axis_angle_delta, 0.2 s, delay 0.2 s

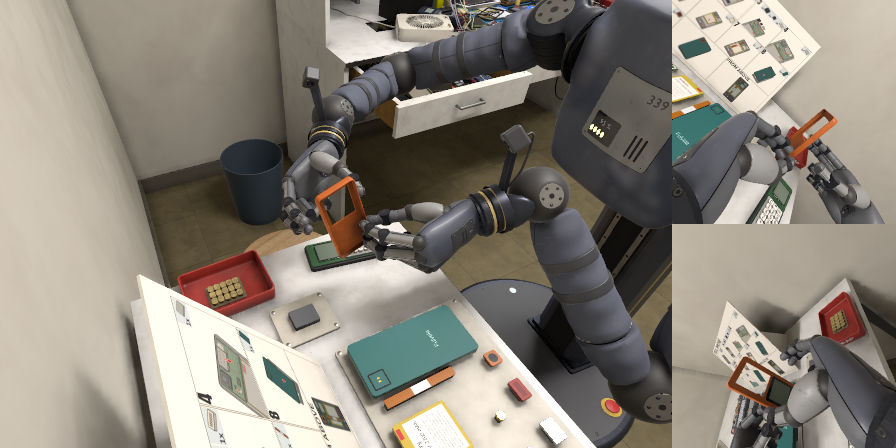R 580 -39 941, -12 99 4, 94 12 -31, 72, tips 15 4 124, 24 90 126, 6 90 125, -9 40 66, -21 39 59. L 536 1 926, 67 -70 -25, -70 -70 11, 0, tips 16 -41 123, 23 -55 125, 7 -54 124, -10 -43 56, -22 -42 51. Base. Camera 732 374 1328, -26 -67 -69, -93 35 1

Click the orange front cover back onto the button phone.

right position: -0.3 1.4 0.2; rotation: 0.41 -0.56 0.72 3.9; thumb: 0.0 -0.1 0.1; index: 0.0 -0.1 -0.1; middle: 0.1 0.0 0.0; ring: 0.0 0.0 0.1; little: 0.0 -0.1 0.0
left position: 0.0 0.0 0.0; rotation: 0.62 -0.24 -0.75 0.2; gripper: 0.0; thumb: 0.1 -1.0 -0.4; index: -0.1 0.6 -0.2; middle: 0.0 0.4 -0.2; ring: 0.0 0.0 0.0; little: 0.0 0.0 -0.1
base: 0.0 0.0 0.0
